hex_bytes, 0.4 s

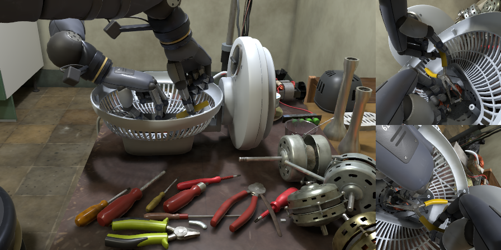R 14 292 654, 25 90 -35, 23 30 93, 0, tips 17 38 124, 17 57 125, 7 45 63, -10 43 56, -22 42 51. L -72 347 703, 32 95 4, -94 32 -8, 5, tips 14 -38 122, 24 -57 124, 6 -59 124, -10 -41 61, -21 -41 55. Camera 396, 1 45 89, 100 -2 0

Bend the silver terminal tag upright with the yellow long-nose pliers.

8107F07FD80281984AFEC800800800800800800800800800800800800800800800800800800800800800F7F800800800800800800800800800800800800800800800
